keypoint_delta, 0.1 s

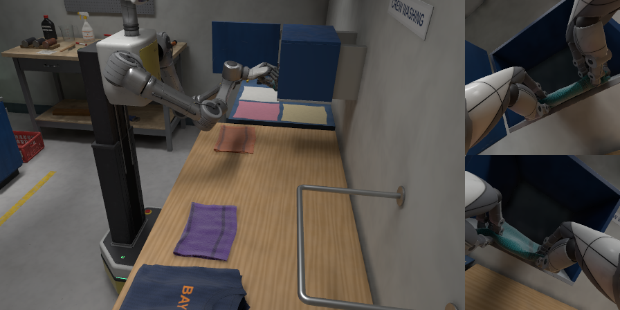R 215 606 1698, 68 74 1, 73 -67 -14, 3, tips 17 42 135, 26 58 137, 7 63 137, -11 54 132. L 231 609 1816, 86 46 -20, -47 88 -1, 5, tips 17 -39 134, 25 -59 137, 6 -62 137, -11 -58 132. Base. Camera 1749, 0 51 86, 100 -1 0

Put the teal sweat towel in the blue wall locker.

R496502501502498498496504500t505535483i494477490m499486493r500498499 L497503501501496500497506500t504465483i495524489m499513494r500508497 B500500500
